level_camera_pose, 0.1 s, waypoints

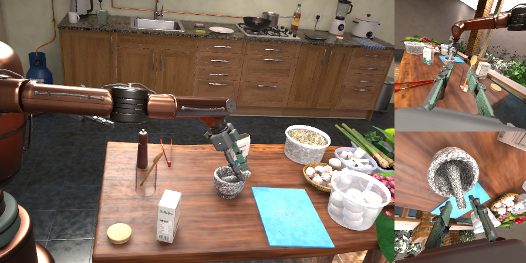R 244 745 1106, 55 82 -14, 38 -10 92, 51. L -265 662 1253, 91 7 -42, -42 4 -91, 44. Camera 873, 5 47 88, 99 -10 0
R561686527555582486538490592051 L434665563591507458458504409044

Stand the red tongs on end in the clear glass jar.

R556678528556582486538490592051
